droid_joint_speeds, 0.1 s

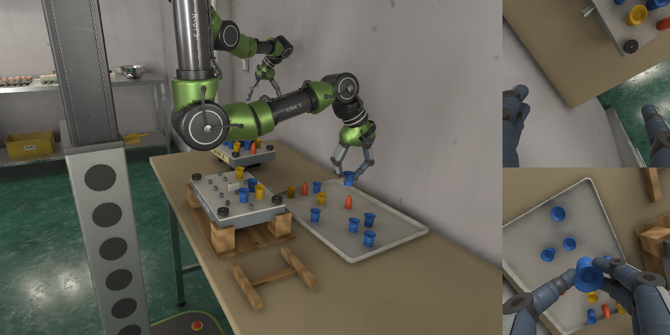R joints 6 -6 110 -11 -69 -162, 471 -276 177, -6 3 -100, -92 39 6, 14, tips 0 -16 143, 12 15 146, -12 14 146. L joints 16 48 40 -35 -109 -62, 648 450 240, 0 0 -100, -77 64 1, 126, tips 0 75 145, 12 -74 147, -12 -74 147. Torso joints 843. Base. Camera -156 -851 535, 46 80 -38, 87 -49 1

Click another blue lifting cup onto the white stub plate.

[-0.55, -0.66, 0.54, 0.12, 0.16, -0.22, 1.00, 0.000, 0.000, 0.000, 0.000, 0.000, 0.000, 0.000, 0.000, 0.000, 0.00, 0.01, -0.02, 0.00, 0.01, 0.01, 0.00, 0.000, 0.000, 0.000, 0.000, 0.000, 0.000, 0.000, 0.000, 0.000, 0.000, 0.000, 0.000, 0.00]
